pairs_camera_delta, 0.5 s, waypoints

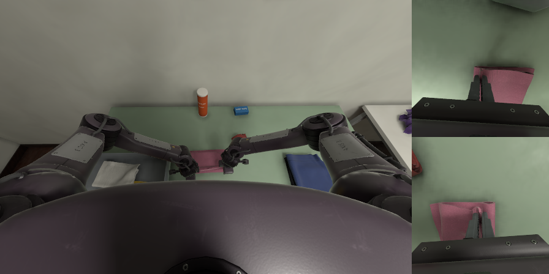R 114 175 823, 0 36 93, 7 93 -36, 6. L -81 202 809, -1 30 95, -7 -95 30, 3. Base. Head 0 62. Camera 843, 0 -47 -88

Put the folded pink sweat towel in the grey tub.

R: position x=+1 y=+0 z=+2 rotation rx=-0.3 ry=+0.0 rz=+0.0 grip=+16 | L: position x=+0 y=+1 z=+1 rotation rx=+0.2 ry=+0.0 rz=+0.0 grip=+31 | base forward=+0 left=+0 turn_left=+0.0
